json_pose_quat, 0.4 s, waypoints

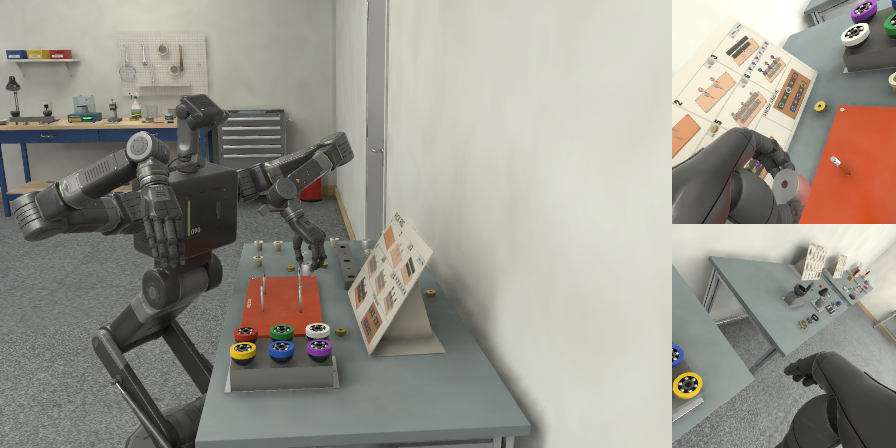R 473 -431 321, 0 0 -100, 88 -47 0, 96, tips 15 -12 123, 21 106 124, 4 106 125, -13 107 122, -28 104 102. L 415 87 133, -1 1 -100, -100 -2 1, 27, tips 15 -25 124, 24 -67 126, 5 -66 125, -10 -43 56, -22 -42 51. Base. Camera 1460 -1211 706, -57 78 -26, 81 59 -1
{"right": {"position": [0.473, -0.431, 0.321], "rotation": [0.002, -0.858, -0.514, 0.000], "gripper": 0.096, "thumb": [0.015, -0.012, 0.123], "index": [0.021, 0.106, 0.124], "middle": [0.004, 0.106, 0.125], "ring": [-0.013, 0.107, 0.122], "little": [-0.028, 0.104, 0.102]}, "left": {"position": [0.415, 0.087, 0.133], "rotation": [0.000, -0.713, 0.701, 0.005], "gripper": 0.027, "thumb": [0.015, -0.025, 0.124], "index": [0.024, -0.067, 0.126], "middle": [0.005, -0.066, 0.125], "ring": [-0.010, -0.043, 0.056], "little": [-0.022, -0.042, 0.051]}, "base": [0.000, 0.000, 0.000]}

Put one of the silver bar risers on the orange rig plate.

{"right": {"position": [0.473, -0.431, 0.322]}, "left": {"position": [0.433, 0.029, 0.125], "rotation": [-0.001, -0.712, 0.702, 0.002], "gripper": 0.012, "thumb": [0.019, -0.048, 0.117], "index": [0.021, -0.053, 0.122], "middle": [0.006, -0.057, 0.121], "ring": [-0.010, -0.042, 0.056], "little": [-0.021, -0.041, 0.051]}}
